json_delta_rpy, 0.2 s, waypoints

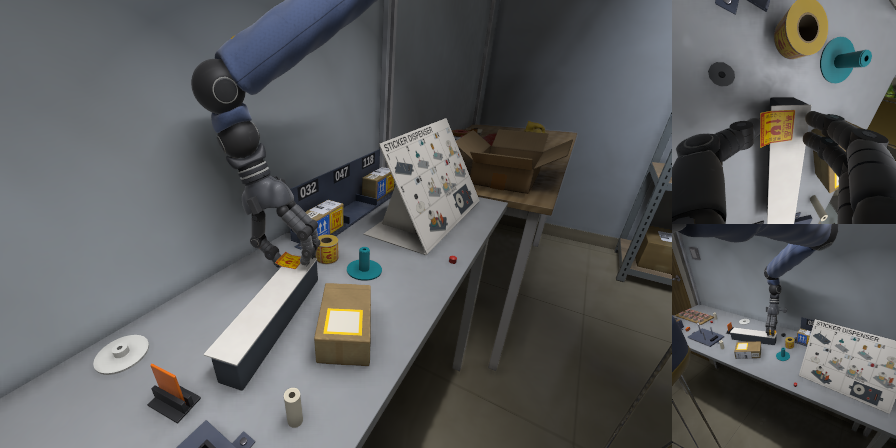R 771 -231 76, -34 2 -94, -94 4 34, 53, tips 0 -39 177, 15 37 178, -15 37 178. Base. Camera 487 318 458, 28 -85 -45, -95 -30 -3

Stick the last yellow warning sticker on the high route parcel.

{"arm": {"position": {"x": 2.5, "y": -0.4, "z": 1.4}, "rotation": {"roll": -0.1, "pitch": 0.0, "yaw": 0.0}, "grip": 0.30, "thumb": {"thumb_x": 0.0, "thumb_y": 5.0, "thumb_z": 0.0}, "index": {"index_x": 0.0, "index_y": -5.0, "index_z": 0.0}, "middle": {"middle_x": 0.0, "middle_y": -5.0, "middle_z": 0.0}}}
